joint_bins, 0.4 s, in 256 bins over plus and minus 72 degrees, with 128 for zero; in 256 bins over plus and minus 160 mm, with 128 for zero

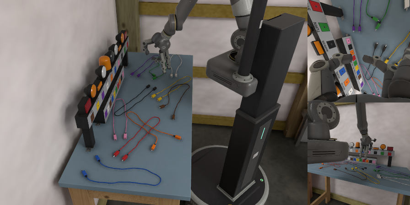R joints -13 17 19 136 60 -11 130, 509 248 1052, 49 23 -84, -77 -33 -54, 26, tips 0 -29 157, 30 125 157, 0 21 160, -30 125 157. Torso joints 865. Base. Camera -620 1118 1778, 63 -50 -60, -62 -78 0

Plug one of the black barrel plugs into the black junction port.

110 139 118 119 176 117 94 33 128 129 127 128 126 130 128 125 126 128 126 130 128 128 128 128
